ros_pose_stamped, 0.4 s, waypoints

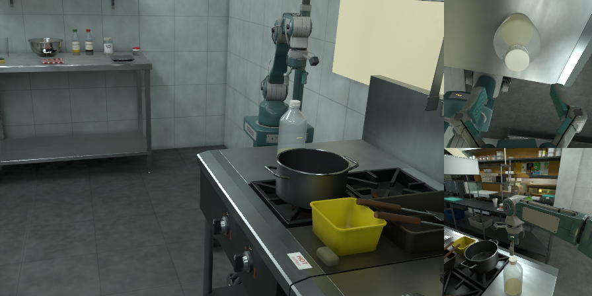R 577 -130 1149, -1 0 -100, 32 -95 0, 70. Base. Camera 2113 -770 1487, -91 23 -34, 23 97 3
pose: {position: {x: 0.5772, y: -0.1303, z: 1.1492}, orientation: {x: -0.986, y: -0.164, z: 0.004, w: 0.000}}
gripper: {position: 0.0698}
base: {forward: 0.0000, left: 0.0000, turn_left: 0.000}

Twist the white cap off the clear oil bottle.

pose: {position: {x: 0.5811, y: -0.1289, z: 1.1217}, orientation: {x: -0.986, y: -0.164, z: 0.003, w: 0.000}}
gripper: {position: 0.0298}
